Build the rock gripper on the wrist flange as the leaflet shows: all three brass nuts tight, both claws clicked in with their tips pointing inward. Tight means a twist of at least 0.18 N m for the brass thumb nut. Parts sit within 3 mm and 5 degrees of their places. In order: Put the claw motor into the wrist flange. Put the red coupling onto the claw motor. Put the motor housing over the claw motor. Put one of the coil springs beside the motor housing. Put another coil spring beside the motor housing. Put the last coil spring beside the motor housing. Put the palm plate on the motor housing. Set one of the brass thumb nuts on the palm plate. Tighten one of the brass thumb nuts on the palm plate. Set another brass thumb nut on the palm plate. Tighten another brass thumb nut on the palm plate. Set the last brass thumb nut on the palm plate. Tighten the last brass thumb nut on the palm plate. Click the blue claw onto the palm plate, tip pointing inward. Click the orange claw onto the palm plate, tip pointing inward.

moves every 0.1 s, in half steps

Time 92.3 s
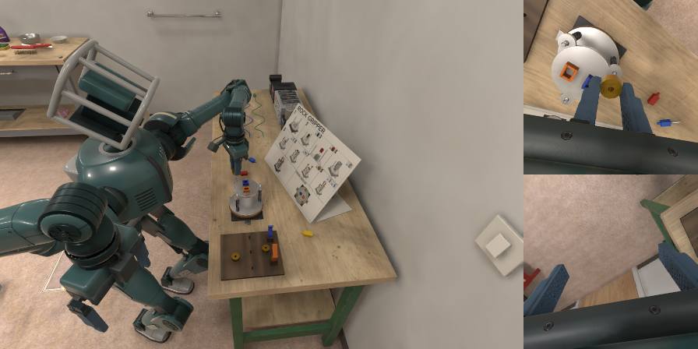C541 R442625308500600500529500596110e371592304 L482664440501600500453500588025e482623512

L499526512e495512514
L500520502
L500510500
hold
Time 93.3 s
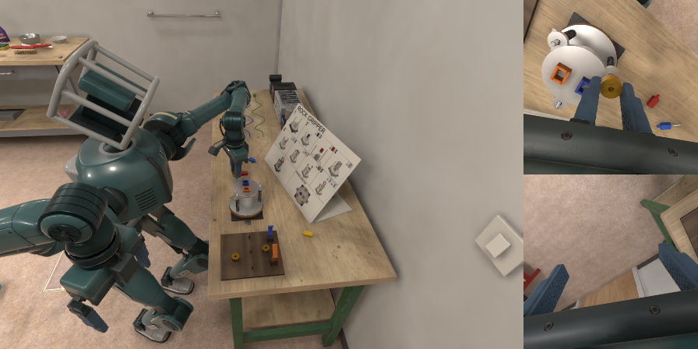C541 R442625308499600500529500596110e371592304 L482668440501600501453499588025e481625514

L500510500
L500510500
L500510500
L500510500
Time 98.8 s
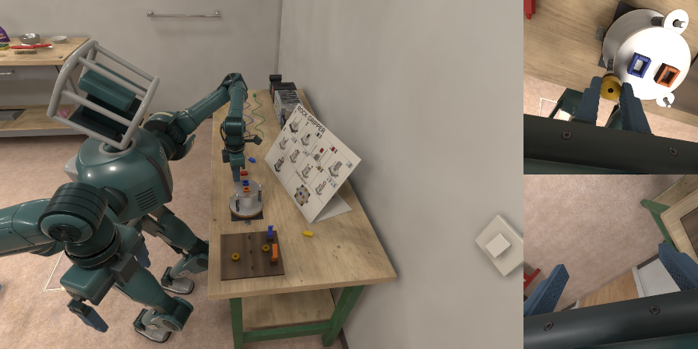C541 R442625308499600500529500596110e371592304 L482673441500600501512501401024e478618515

L500500500500626500500e506514500
L500500500498626500500
L500500500500626502500
L500500500500626502500e506512498
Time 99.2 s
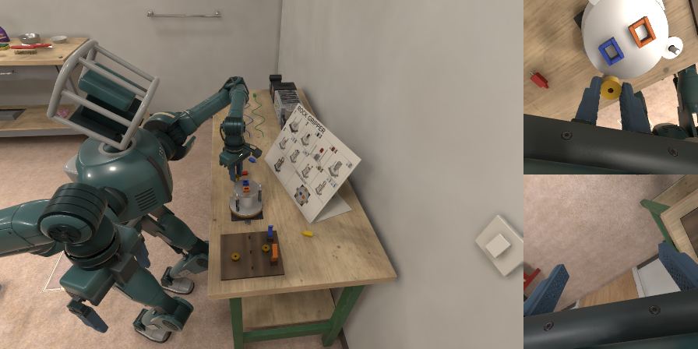C541 R442625308499600500529500596110e371592304 L482673440500600501429501429023e479622515

L500500500498626502500
L500500500498626502500
L500500500500624502500e506514500
L500500500500624502500
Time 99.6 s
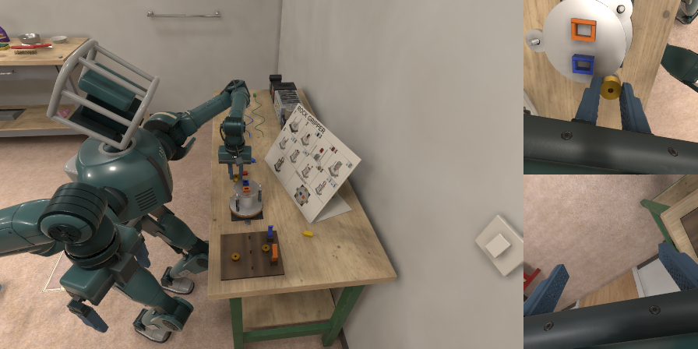C541 R442625308499600500529500596110e371592304 L482673440501600501401500511023e480625515

L500500500500626502500
L500500500500626502500e504512500
L502500500500626502500
L502500500500628502500
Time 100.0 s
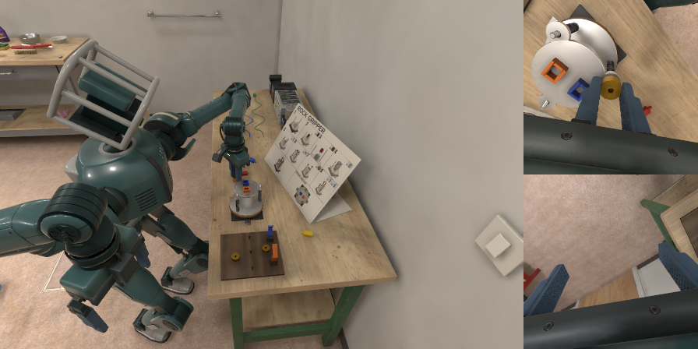C541 R442625308500600500529500596110e371592304 L482673440501600501447500585023e481627515

L502500500500626502500e504510498
L502500500500626502500
L502500500500626500500
L502500500500624500500
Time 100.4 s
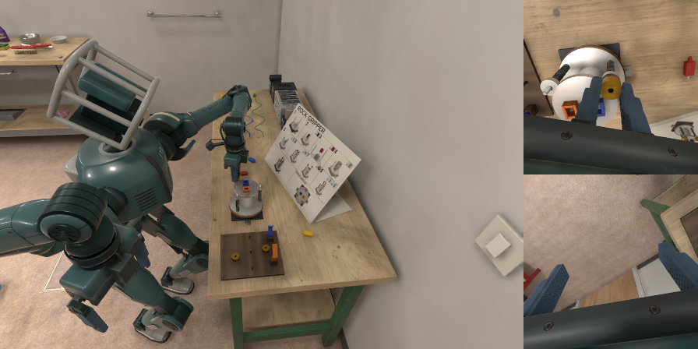C541 R442625308500600500529500596110e371592304 L482673441500600501533499595023e482630514

L502498498500626500500e506512498
L502498498500628500500
L500498498500618502500e504506498
L500498498500576502500
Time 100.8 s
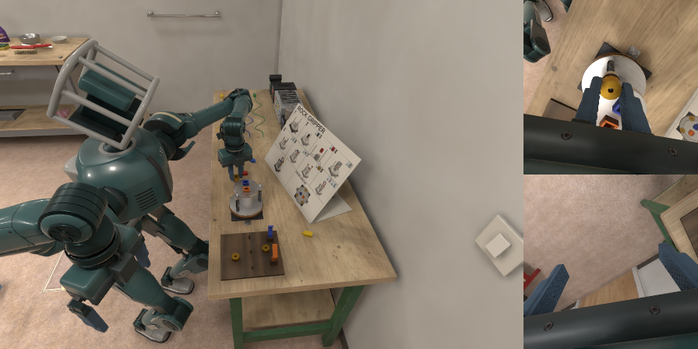C541 R442625308499600500529500596110e371592304 L482673441500600501594499535023e483633514

L500498498500530500500
hold
hold
L500498498498450500510
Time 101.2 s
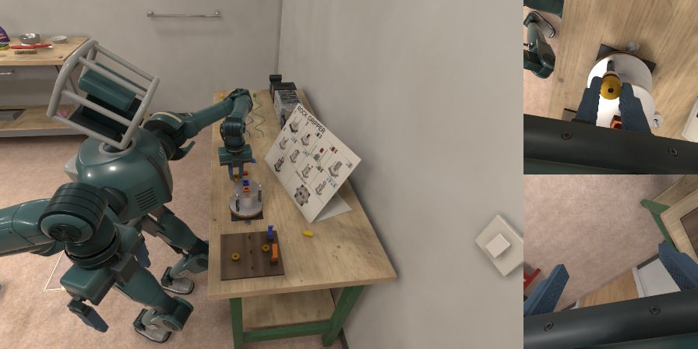C541 R442625308499600500529500596110e371592304 L482673441500600501598499522023e484633514

L500498498498400500509
L500500500500376500500e494486504
L500500500500374500500
L500500500500374500500
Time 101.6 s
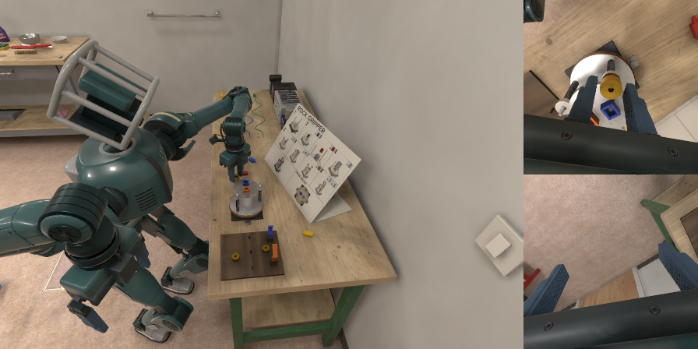C541 R442625308499600500529500596110e371592304 L482673440500600500553499585032e483631514

L500500500500376500500e496488502
L500500500500376500500
L500500500500374500500e494484500
L500500500502374500500
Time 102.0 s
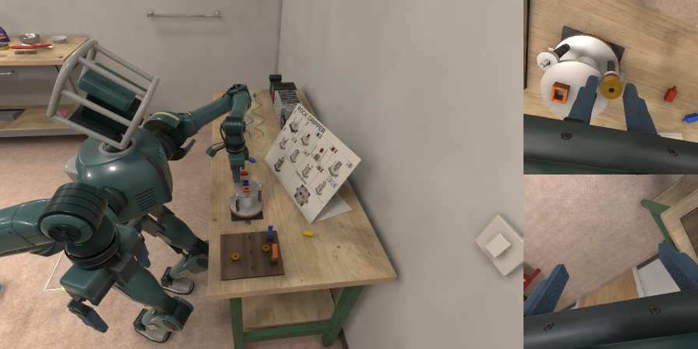C541 R442625308499600500529500596110e371592304 L482673440500600500468500595032e482628515

L502500500500374500500
L500500500500376498500e494484504
L500500500500376498500
L500498500500374500500
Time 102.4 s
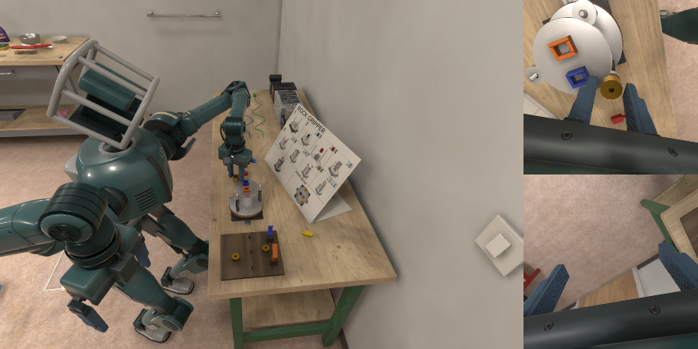C541 R442625308499600500529500596110e371592304 L482673440501600501406500534032e481625515

L500500500500374500500e492482501
L500500500500376500500
L500500500500374500500
L500500500500374500500
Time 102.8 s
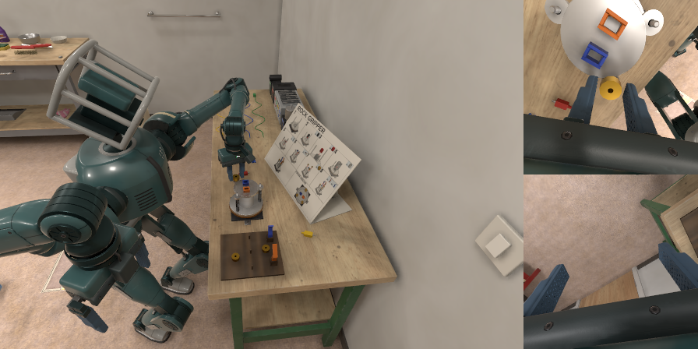C541 R442625308500600500529500596110e371592304 L482673440500600500415500447032e479622515

L500500500502376500500e494482500
L500500500502374500500
L500500500500376498500
L500500500500374498500e492484501
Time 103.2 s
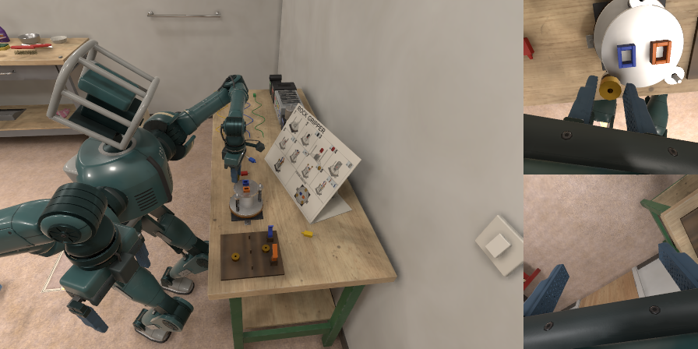C541 R442625308499600500529500596110e371592304 L482673440500600500488500401032e478619515

L500500500500376500500
L500498500500374500500
L500500500500390500482e492482499
L500500500500474500500
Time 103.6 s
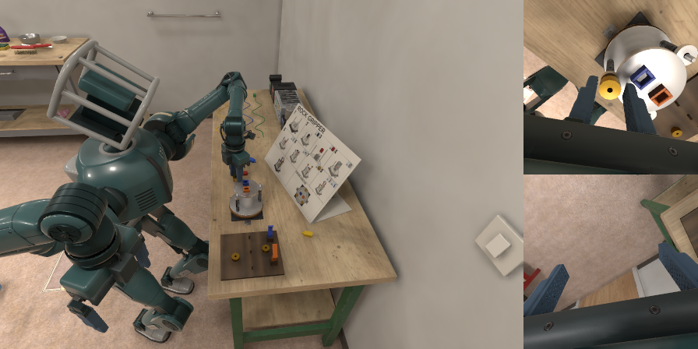C541 R442625308499600500529500596110e371592304 L482673440500600500567500426027e476616515

L500500500500566500500
L500500498500616500500
L500500498500626500500
L500498500500628500500e506512498
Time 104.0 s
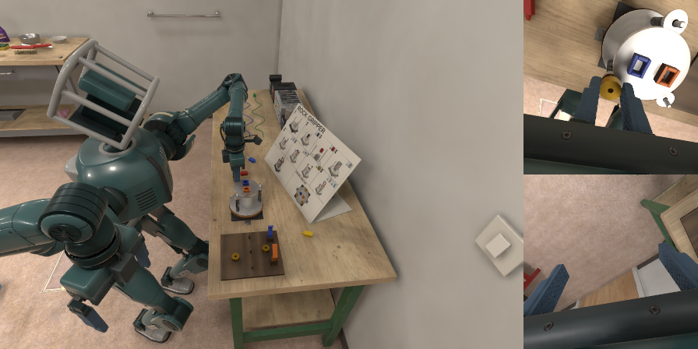C541 R442625308499600500529500596110e371592304 L482673441500600501511501401025e478619515

L500498500500628502500
L500498500500626502500
L500498500500624500500e506514500
L500498500498626500500
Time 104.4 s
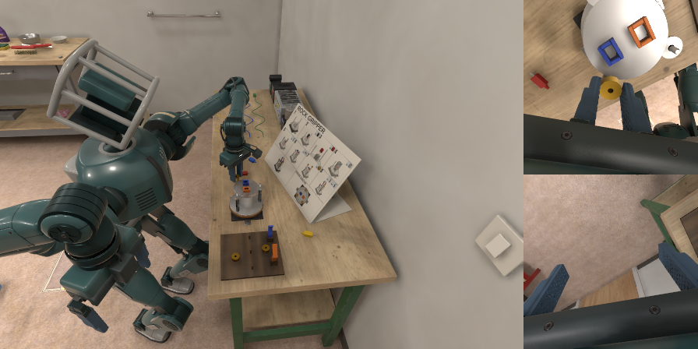C541 R442625308499600500529500596110e371592304 L482673440500600501428501430025e479622515

L500498500498626502500
L500498500500626502500e506514500
L500498500500626500500
L500498500500626500500e504510500
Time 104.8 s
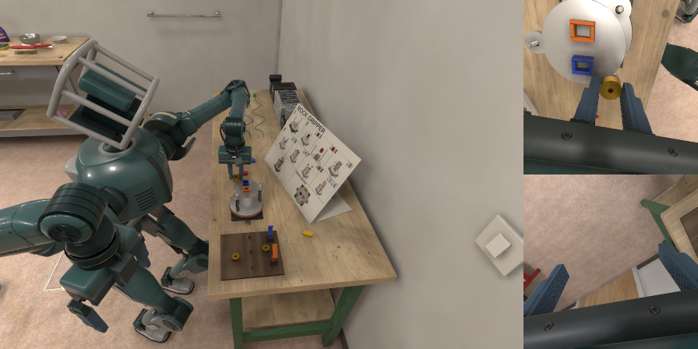C541 R442625308500600500529500596110e371592304 L482673440500600501401500513025e480625515

L502498500500624502500
L502498500500624502500
L502498500500626502500e504510500
L502498500500628500500
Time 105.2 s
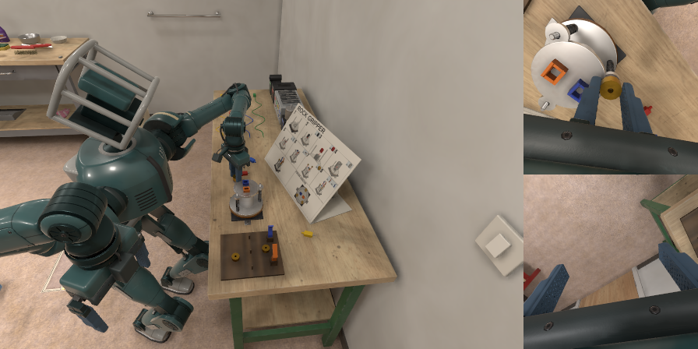C541 R442625308499600500529500596110e371592304 L482673440500600501448499585025e482628515

L502498500500626500500
L502498500498626500500e504514496
L502498500498626500500
L502498498498626500500e502506498
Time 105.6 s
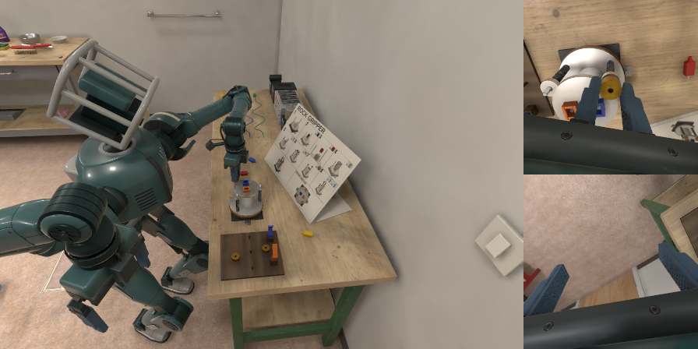C541 R442625308499600500529500596110e371592304 L482673441500600501533499594025e482631514

L502498498500626500500
L502498498498624500500
L502498498498616500500
L502498498498578500500
